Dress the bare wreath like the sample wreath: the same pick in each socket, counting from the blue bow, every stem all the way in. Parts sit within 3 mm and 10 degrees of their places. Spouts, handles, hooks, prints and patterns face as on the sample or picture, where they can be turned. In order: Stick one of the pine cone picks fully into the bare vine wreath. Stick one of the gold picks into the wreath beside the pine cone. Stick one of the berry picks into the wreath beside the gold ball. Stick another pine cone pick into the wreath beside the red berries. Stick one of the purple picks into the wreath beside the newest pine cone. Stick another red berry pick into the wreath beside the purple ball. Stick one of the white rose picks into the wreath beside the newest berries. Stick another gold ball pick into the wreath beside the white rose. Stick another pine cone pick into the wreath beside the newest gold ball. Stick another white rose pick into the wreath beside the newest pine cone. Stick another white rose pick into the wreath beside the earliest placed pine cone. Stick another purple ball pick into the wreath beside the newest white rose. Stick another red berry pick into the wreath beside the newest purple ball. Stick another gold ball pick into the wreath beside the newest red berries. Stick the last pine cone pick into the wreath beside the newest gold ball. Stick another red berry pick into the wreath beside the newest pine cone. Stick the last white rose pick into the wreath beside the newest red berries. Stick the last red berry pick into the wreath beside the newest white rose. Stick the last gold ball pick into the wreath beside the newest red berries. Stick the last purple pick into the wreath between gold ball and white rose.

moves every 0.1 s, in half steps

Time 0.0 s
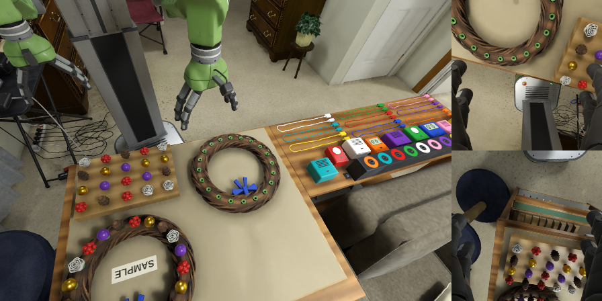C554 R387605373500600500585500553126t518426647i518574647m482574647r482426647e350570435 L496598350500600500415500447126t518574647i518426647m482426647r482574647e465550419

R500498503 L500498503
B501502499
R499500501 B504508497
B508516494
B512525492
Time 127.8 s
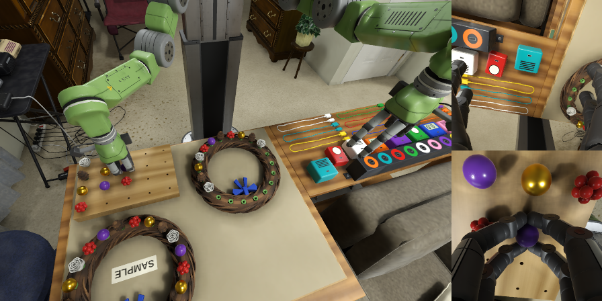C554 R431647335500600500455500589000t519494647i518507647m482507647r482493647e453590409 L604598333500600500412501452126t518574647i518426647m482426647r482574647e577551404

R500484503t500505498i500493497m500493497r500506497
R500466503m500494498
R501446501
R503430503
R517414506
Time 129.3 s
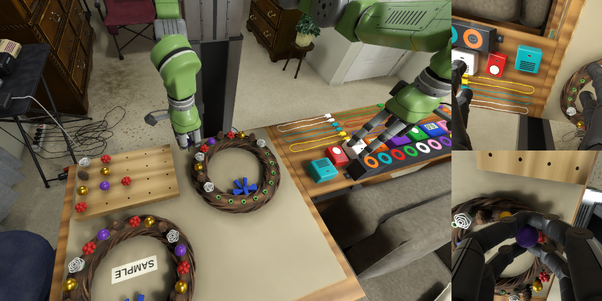C554 R484624344499600500455500589000t519495647i518507647m482506646r482493646e465583416 L604598333501600500412501452126t518574647i518426647m482426647r482574647e577551404

R615500524e530502490
R613500522
R615498521
R615498521
R615498521
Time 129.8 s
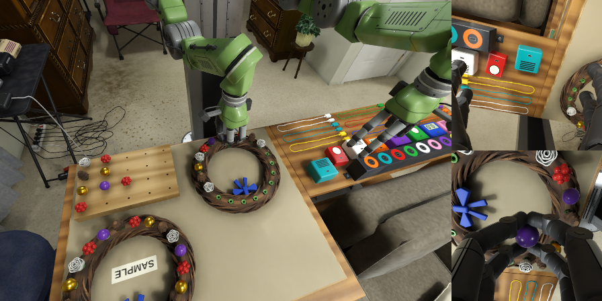C554 R515624349499600500455500589000t519495647i518507647m482506646r482493646e474584412 L604598333500600500412501452126t518574647i518426647m482426647r482574647e577551404

R612498521
R612498521
R610500520
R603502518
R579510514
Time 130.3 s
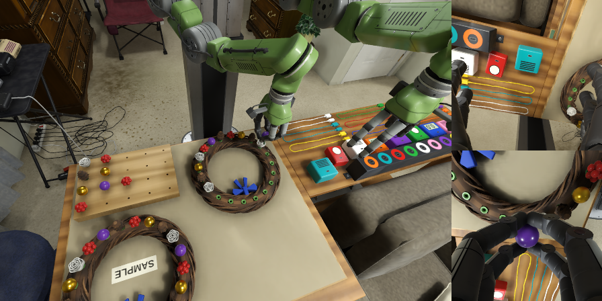C554 R544625354499600500455500589000t519495647i518507647m482506646r482493646e489582407 L604598333500600500412500452126t518574647i518426647m482426647r482574647e577551404

R550516510
R521512504
hold
R496500501
hold
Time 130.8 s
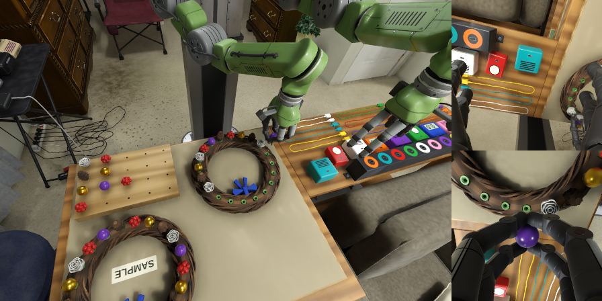C554 R548627355500600500455500589000t519495647i518507647m482506646r482493646e493582406 L604598333500600500412500452126t518574647i518426647m482426647r482574647e577551404

R496502501
R497516500m500495498
R497534500i500494498r500505499
R499546501
R499548501i500495498m500496499
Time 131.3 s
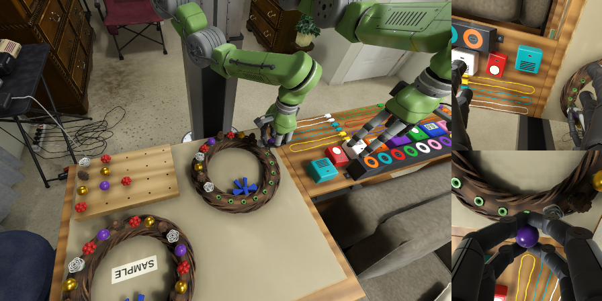C554 R548635355500600500455500589000t519495647i518507647m482506647r482493647e492585407 L604598333500600500412500452126t518574647i518426647m482426647r482574647e577551404

R497538503r500504498
R496524501
R496512501t500503499
R499506501m500496498
Rt500500499i500498499m500499499r500501499
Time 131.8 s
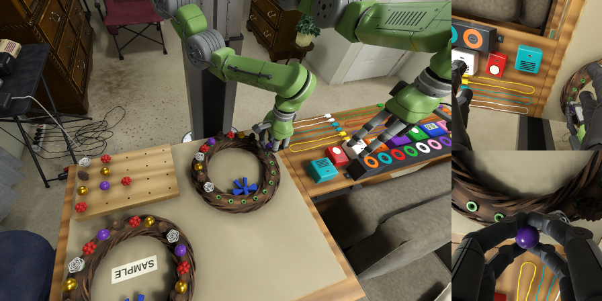C554 R548640355500600500455500589000t519495647i518507647m482506647r482493647e491587407 L604598333500600500412500452126t518574647i518426647m482426647r482574647e577551404

Rt500494499i500504499m500505499r500495499
Rt500491500i500508500m500509500r500492500
Rt500492500i500508500r500492500
Rt500495500r500494501
hold
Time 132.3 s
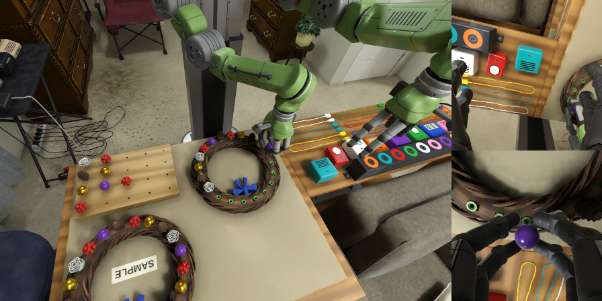C554 R548640355500600500455500589014t519485647i518515647m482515647r482485647e491587407 L604598333500600500412500452126t518574647i518426647m482426647r482574647e577551404

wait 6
R497498503
hold
hold
hold
R497480500
R500462503t500502500i500497500m500497500r500503500
R511458508t500505500i500495500m500495500r500505500
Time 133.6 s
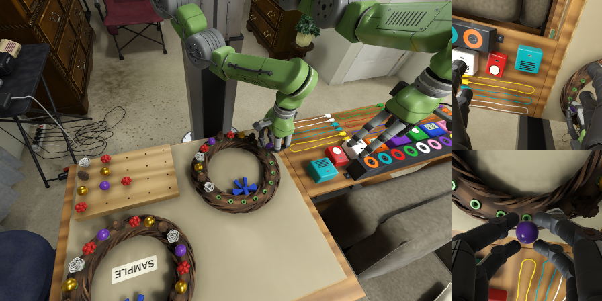C554 R548636355500600500455500589014t519485646i518515647m482515647r482485647e491586407 L604598333500600500412500452126t518574647i518426647m482426647r482574647e577551404

R521466516i500495500m500495500r500505500
R518480513t500505500i500494500m500494500r500505500
R510496507t500505500i500494500m500494500r500505500
R503508503i500494500m500494500r500505500
R499516501t500505500i500495500r500505500
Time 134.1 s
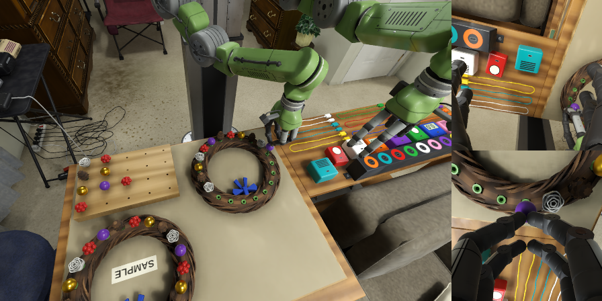C554 R552633357500600500455500589000t519493647i518507647m482507647r482492647e494584407 L604598333500600500412500452126t518574647i518426647m482426647r482574647e577551404

R496520501t500503499i500494498m500495498r500505498
R494524500t500507497i500489495m500489495r500511495
R496528501t500511495i500484492m500484492r500515492
R496528501
R496524501
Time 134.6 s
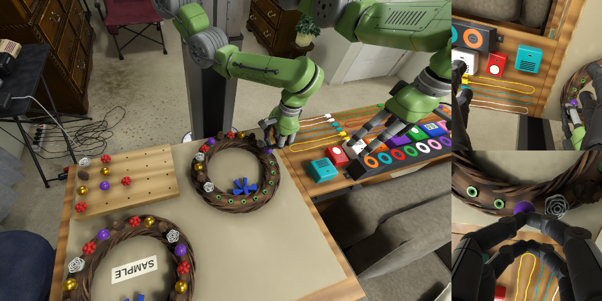C554 R552638357500600499455500589000t519494646i518505647m482505647r482494646e494586407 L604598333500600500412500452126t518574647i518426647m482426647r482574647e577551404

R496520501
R497514503
hold
hold
hold
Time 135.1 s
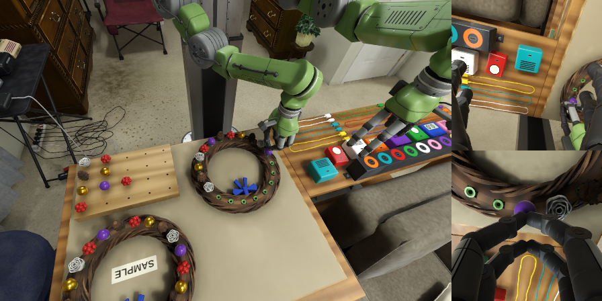C554 R552639357500600499455501589000t519495646i518506646m482505647r482494646e494586407 L604598333500600500412500452126t518574647i518426647m482426647r482574647e577551404

R496496501
R489480500t500509496r500514494
R467462493501502499500t500504497i500492496m500492496r500508496
R441458486501506499500t500495499i500503499m500504499r500497499
R415472480500508500500t500488500i500511500m500512500r500489500
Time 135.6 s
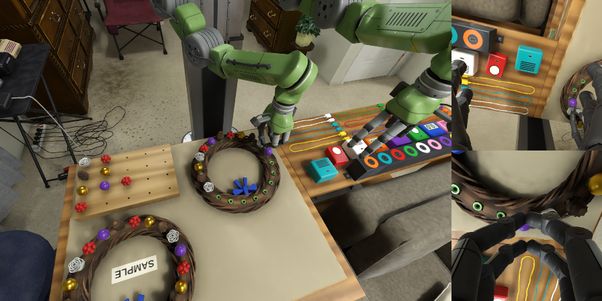C554 R544633355501600500458500591000t519492646i518506646m482507646r482493646e490586407 L604598333500600500412500452126t518574647i518426647m482426647r482574647e577551404

R400490476500510500500i500512500m500512500r500489500
R394498470500510500500t500492501i500510501
R395500469501508501500
R397500470500508503500
R395500472499510501500
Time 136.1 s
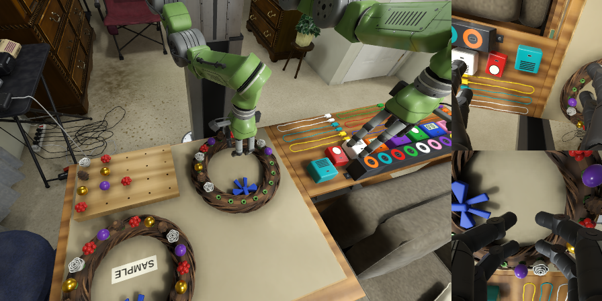C554 R516632347501600500465500594019t519482647i518517647m482518646r482483646e477588410 L604598333500600500412500452126t518574647i518426647m482426647r482574647e577551404

R395500472499510501500
R397500473501508501500
R397500473501508501500
R395500472499508501500
R395498472499508501500
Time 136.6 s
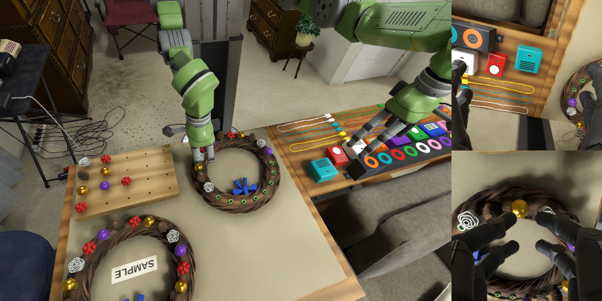C554 R489632339501600500473500596019t519482647i518517647m482518647r482483646e468589411 L604598333500600500412500452126t518574647i518426647m482426647r482574647e577551404

R397498470500510503500
R398500472500510503500
R398498472499508501500
R397498473499508501500
R397498473499508501500
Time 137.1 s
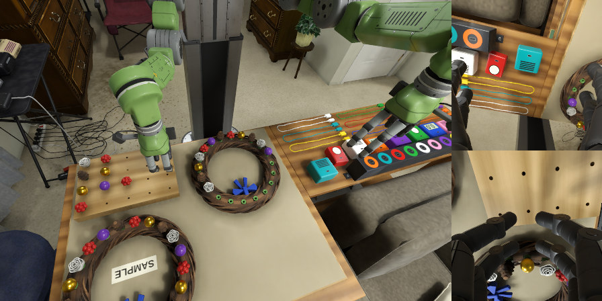C554 R462632331501600500481500598019t519482647i518517647m482518647r482483646e461587407 L604598333500600500412500452126t518574647i518426647m482426647r482574647e577551404

R397500473500510503500
R398500472500510503500
R402508473499508501500
R414518476499508501500
R443528486499508501500
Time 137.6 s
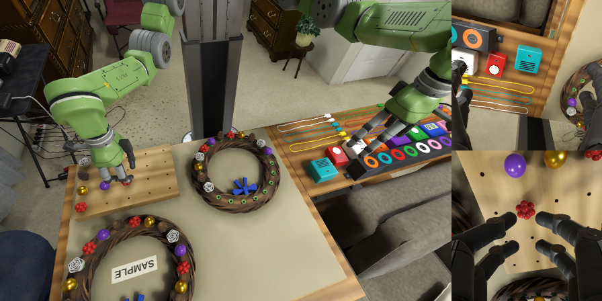C554 R437635323500600500489500599019t519482647i518518647m482518647r482483646e453585399 L604598333500600500412500452126t518574647i518426647m482426647r482574647e577551404

R476532496499508501500
R496522501499506501500
hold
R503498503
hold
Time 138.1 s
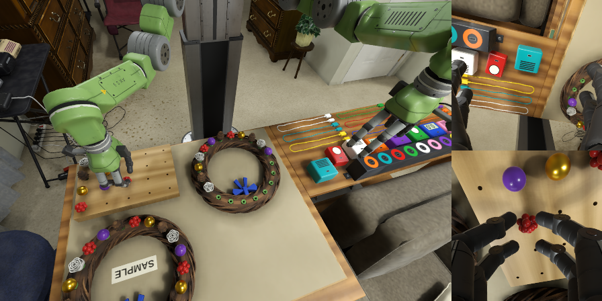C554 R435639323500600500492500600019t519482647i518518647m482518647r482483646e452586398 L604598333500600500412500452126t518574647i518426647m482426647r482574647e577551404

hold
hold
R501498501
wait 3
R500512503
R500526503
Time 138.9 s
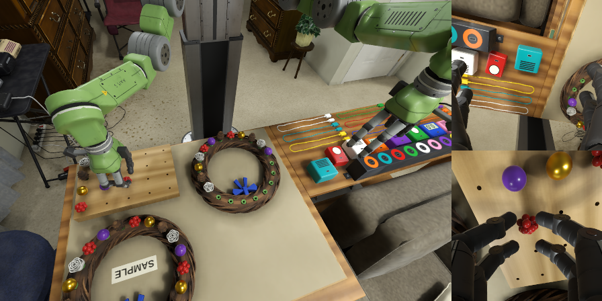C554 R435641323500600500492500600019t519482647i518518647m482518647r482483646e452586398 L604598333500600500412501452126t518574647i518426647m482426647r482574647e577551404

R501530501
R501524501t500503500i500497500m500497500r500502500
R501516504t500505500i500495500m500495500r500504500
R501508504t500505500
Rt500505500i500495500m500495500r500504500
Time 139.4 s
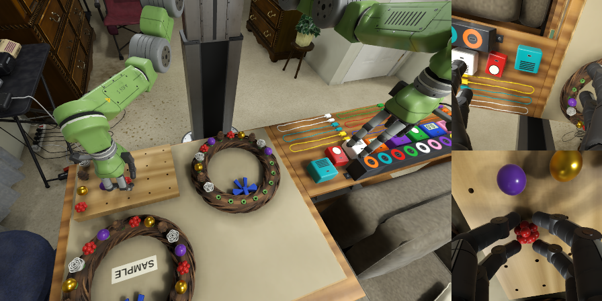C554 R436646323500600500492500600010t519487647i518513647m482514647r482486646e452588399 L604598333500600500412501452126t518574647i518426647m482426647r482574647e577551404

Rt500505500i500495500m500495500r500504500
Rt500505500i500495500m500495500r500504500
Rt500506500i500499500m500494500r500505500
Rt500506499m500494499r500499500
Rt500506499m500493499
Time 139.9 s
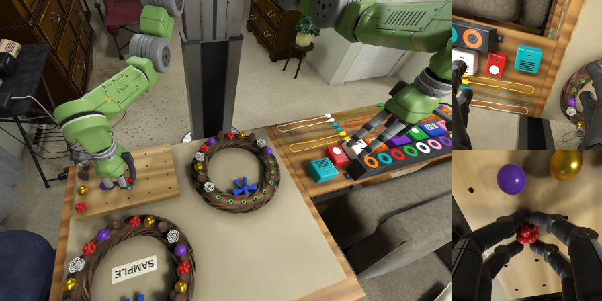C554 R436646323500600500492500600005t519491648i518512647m482511648r482488647e452588399 L604598333500600500412501452126t518574647i518426647m482426647r482574647e577551404

Rt499504498i500493498m500494497r500505498
R499496501t499506497i500490496m500491496r500509497
R499484501
R500466503i500491496r500508497
R500446503i500491497
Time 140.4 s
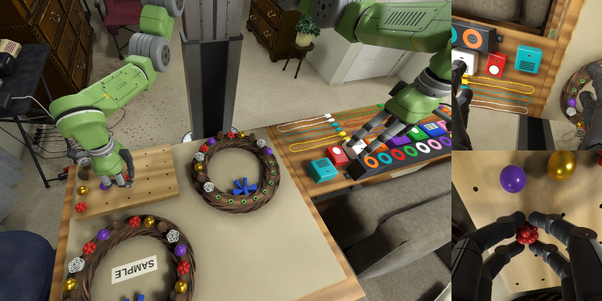C554 R435642323500600500492500600002t519492647i518510647m482510647r482489646e452587399 L604598333500600500412501452126t518574647i518426647m482426647r482574647e577551404

R503430503
R520416506
R542416511
R574442517
R600474521
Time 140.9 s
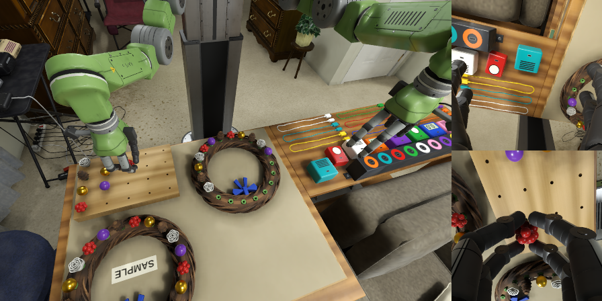C554 R446624325500600499492501600002t519492647i518510647m482510647r482489646e455582399 L604598333501600500412501452126t518574647i518426647m482426647r482574647e577551404

R615492524
R615498524
R612500524
R612500524
R612498524
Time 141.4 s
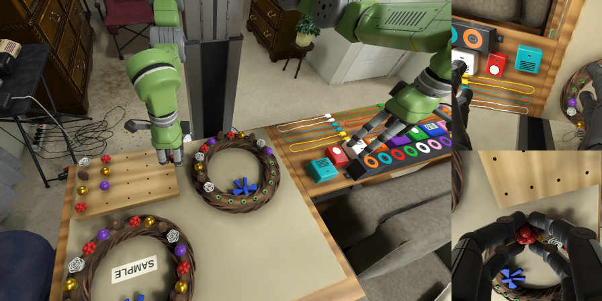C554 R477624331499600500492500600002t519492647i518510647m482510647r482489646e464584404 L604598333500600500412501452126t518574647i518426647m482426647r482574647e577551404

R613498525
R612498524
R612498524
R612500524
R610498522
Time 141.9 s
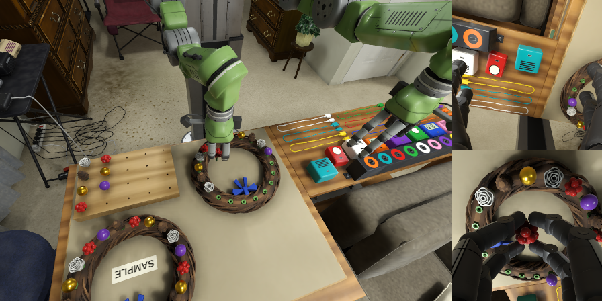C554 R507624337499600500492500600002t519492647i518510647m482510647r482489646e474584404 L604598333500600500412501452126t518574647i518426647m482426647r482574647e577551404

R610498522
R612498524
R612498524
R609498524
R608498522
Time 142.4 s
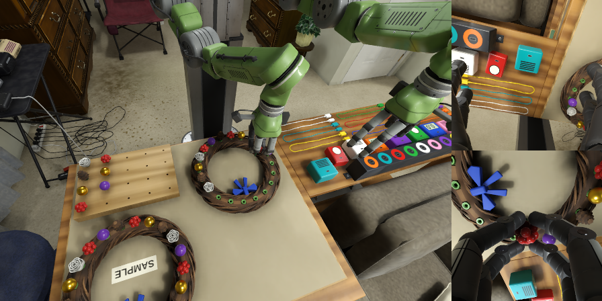C554 R536624343499600500492500600002t519492647i518510647m482510647r482489646e488583401 L604598333500600500412501452126t518574647i518426647m482426647r482574647e577551404

R600500521
R575508515500498497500
R545518511
R517514506
R501504501
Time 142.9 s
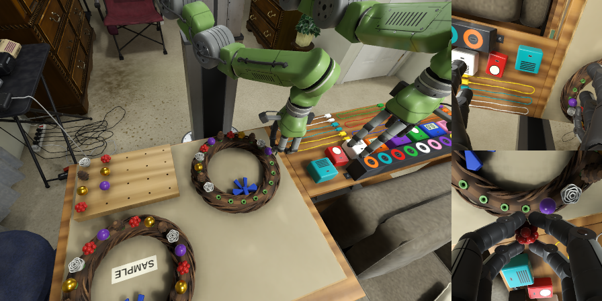C554 R551627346499600500491500600002t519492647i518510647m482510647r482489646e498580399 L604598333500600500412500452126t518574647i518426647m482426647r482574647e577551404

hold
hold
hold
hold
R496498501
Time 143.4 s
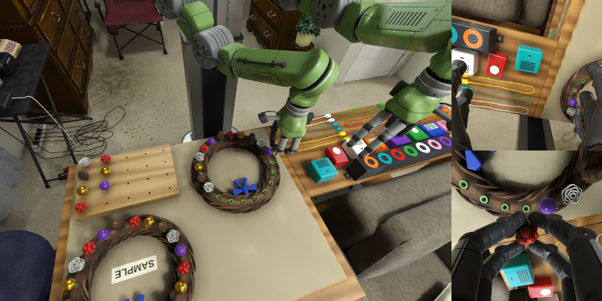C554 R551627346500600500491500600002t519492647i518510647m482510647r482489646e497581399 L604598333500600500412500452126t518574647i518426647m482426647r482574647e577551404

R494498500
hold
hold
hold
R499516501500496500500
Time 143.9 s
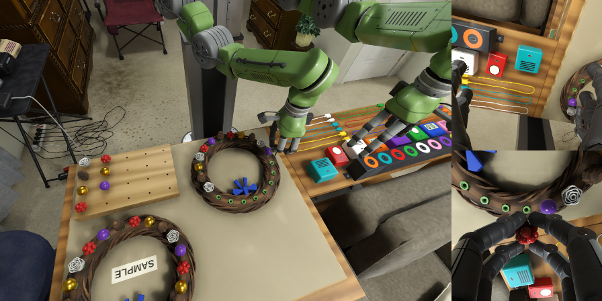C554 R551627346500600500491500600002t519492647i518510647m482510647r482489646e497581399 L604598333500600500412500452126t518574647i518426647m482426647r482574647e577551404

R499532501500490500500
R499544501500486500500
R499544501499486499500
R497536503
R497524503
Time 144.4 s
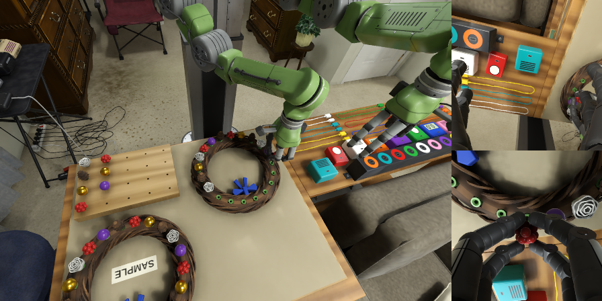C554 R551638346500600500482500598002t519492647i518510647m482510647r482489646e496584400 L604598333500600500412500452126t518574647i518426647m482426647r482574647e577551404

R497516503 L497498503
R499512501500498500500
Rt499503498i500495497m500495497r500504498
R497504500500500500500t499496499i500502499m500502499r500499500
Rt499492500i500506500m500506500r500495501
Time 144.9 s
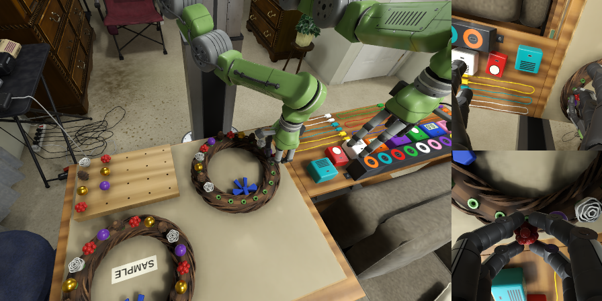C554 R551640345500600500481500598004t519490646i518510646m482511646r482489646e496584400 L604598333500600500412500452126t518574647i518426647m482426647r482574647e577551404

R497502503t499492500i500507500m500507500r500494500
Rt500493500i500507500m500507500r500494500
Ri500503500m500504500r500496500
Rt500499500m500501500r500499500
Rt500501500
Rr500501500
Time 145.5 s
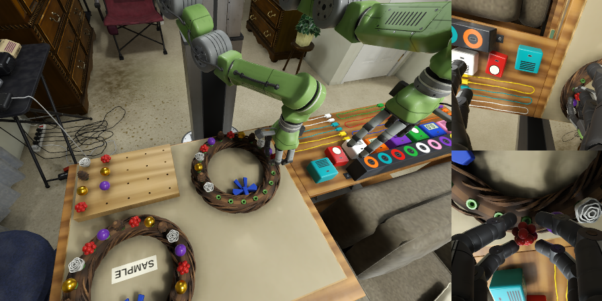C554 R551640346500600500481500598018t518483646i518517646m482517646r482483646e496584400 L604598333500600500412500452126t518574647i518426647m482426647r482574647e577551404

hold
Rt500501500
hold
R497494500
R497472503
R499452501t500502500i500498500m500498500r500502500
R507458501t500505500i500495500m500495500r500504500
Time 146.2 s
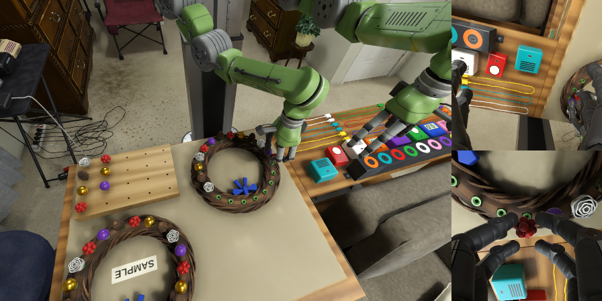C554 R551635345500600500481500598016t518484646i518517646m482517646r482484646e496583400 L604598333500600500412500452126t518574647i518426647m482426647r482574647e577551404

R514478503r500504500
R517492503t500505500i500495500m500495500r500505500
R516496504t500505500i500495500m500495500r500505500
R508502503t500505500i500495500m500495500r500505500
R501506501t500505500i500495500m500495500r500505500
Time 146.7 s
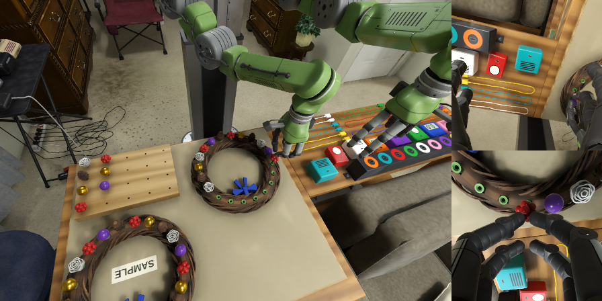C554 R555633346500600500481500598002t518492646i518510647m482510647r482490647e499581399 L604598333500600500412500452126t518574647i518426647m482426647r482574647e577551404

R497510503t500504500i500495500m500495500r500505500
R497512503t500501500i500498500m500499500r500501500
R497516503t500505498i500493497m500493497r500507497
R497524506t500505498m500494498r500506498
R496526504m500494498r500506498
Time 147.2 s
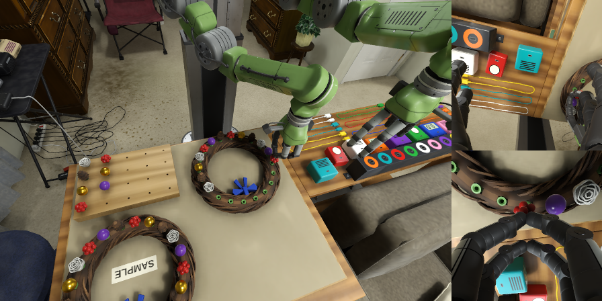C554 R555636346500600500481500598000t518494647i518506646m482506646r482494646e499582399 L604598333500600500412500452126t518574647i518426647m482426647r482574647e577551404

R496526504t500508497i500491497m500490496r500509496
R496522501t500510495i500487494m500486493r500513493
R496520504
Rr500513494
hold
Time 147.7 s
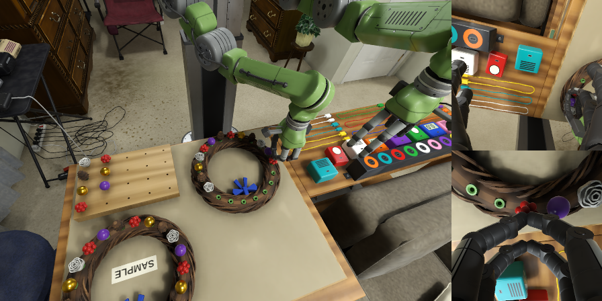C554 R555639346500600499481501598000t519496646i518506646m482505646r482494646e499582399 L604598333500600500412500452126t518574647i518426647m482426647r482574647e577551404

R494512503
hold
R494510503
R496496504
R489480503m500488494
R465464499501502499500t500504498i500492497m500493496r500508496
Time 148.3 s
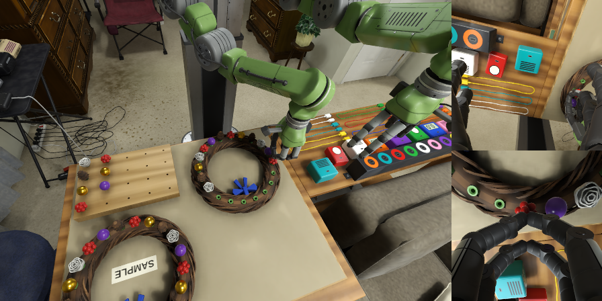C554 R554637346500600500481500598000t518495646i518506646m482505646r482494646e499582399 L604598333500600500412500452126t518574647i518426647m482426647r482574647e577551404

R434460496500506500500t500496500i500502499m500503499r500498499
R408474493500506500500t500490500i500508500m500509500r500491500
R391488490500506500500t500491501i500509501m500509501r500491501
R384498489500506500500t500493500
R384500489501506501500
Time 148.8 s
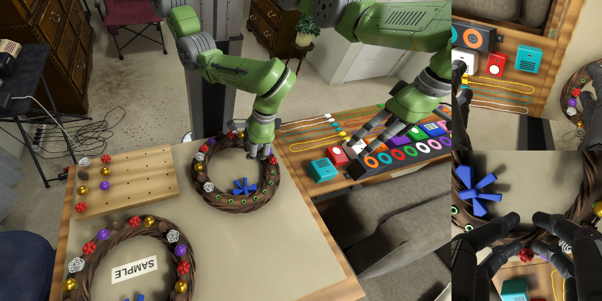C554 R529632343501600499487501599013t518485647i518515647m482514647r482486647e485587404 L604598333500600500412500452126t518574647i518426647m482426647r482574647e577551404

R385500487501506501500t500499500
R385500487501506501500m500501500r500499500
R387500489500506503500
R385500490500506503500
R384500489500506503500
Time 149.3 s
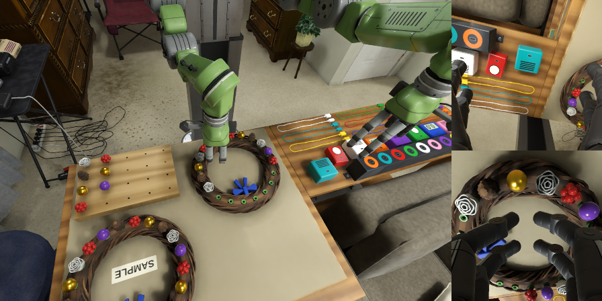C554 R499632340500600500492500600014t518485647i518515647m482515647r482485647e472590409 L604598333500600500412500452126t518574647i518426647m482426647r482574647e577551404

R387500489500506500500
R387500489500506500500
R387500489500506503500
R388500490500506503500
R390498489499506501500
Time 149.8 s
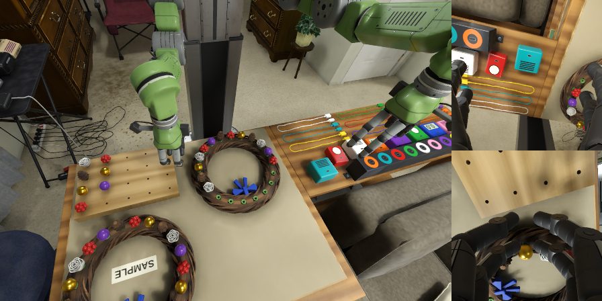C554 R469632336501600500498500600014t518485647i518515647m482515647r482485647e463590411 L604598333500600500412500452126t518574647i518426647m482426647r482574647e577551404

R388498490499506501500
R388500490500506503500
R388500490501506501500
R388498487501506501500
R388498487499506501500
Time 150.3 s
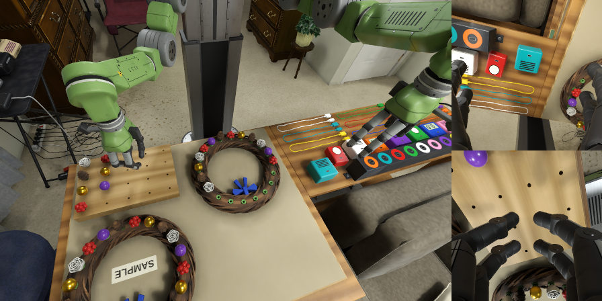C554 R440632333501600500503500600014t518485647i518515647m482515647r482485647e455588407 L604598333500600500412500452126t518574647i518426647m482426647r482574647e577551404

R390500489499506501500
R395508492500506503500
R407518492500506503500
R442532496499506501500
R476538499
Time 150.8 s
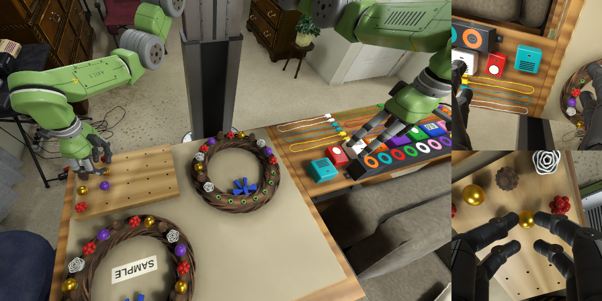C554 R417638330501600500509500600014t518485647i518515647m482515647r482485647e446587401 L603598333501600500412501452126t518574647i518426647m482426647r482574647e577551404

R496526501499502501500
hold
hold
hold
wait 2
R503498503
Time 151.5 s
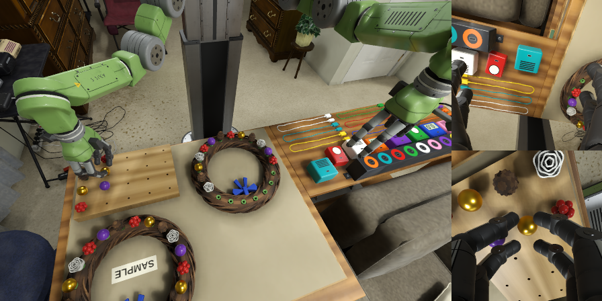C554 R417640330500600500509500600014t518485647i518515647m482515647r482485647e446588401 L604598333500600500412501452126t518574647i518426647m482426647r482574647e577551404

R504498504
hold
hold
hold
R501512501
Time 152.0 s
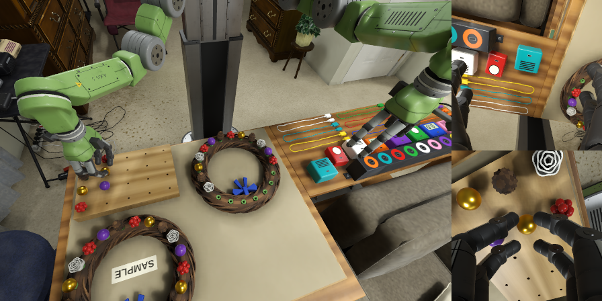C554 R417640330500600500509500600014t518485647i518515647m482515647r482485647e446588402 L604598333500600500412501452126t518574647i518426647m482426647r482574647e577551404

R501526501
R500530503
R500524503t500503500i500497500m500497500r500503500
R500516503t500505500i500495500m500494500r500505500
R503508503t500505500i500494500r500505500
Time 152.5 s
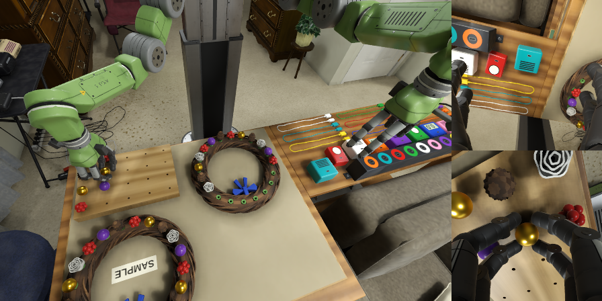C554 R417647330501600500509500600008t518488647i518512647m482512647r482487647e446590402 L604598333500600500412501452126t518574647i518426647m482426647r482574647e577551404

Rt500505500i500495500m500494500r500506500
Rt500505500i500495500m500494500r500506500
R500498503t500505500i500494500m500494500r500506500
Rt500502499i500497499m500497499r500503499
Rt500504498i500493497m500493497r500507497
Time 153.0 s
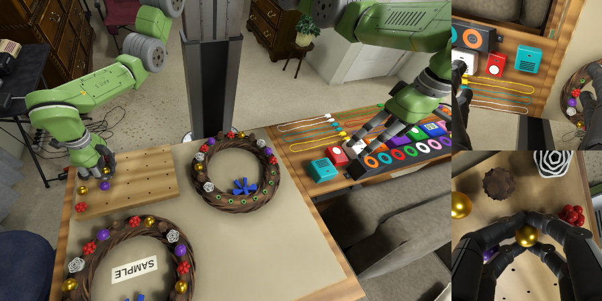C554 R418647331500600500509500600000t518493647i518507647m482507647r482493647e446590402 L604598333500600500412501452126t518574647i518426647m482426647r482574647e577551404

R500496503t500505498i500493497m500493497
R500482503
R501466501
R501446501
R503430503
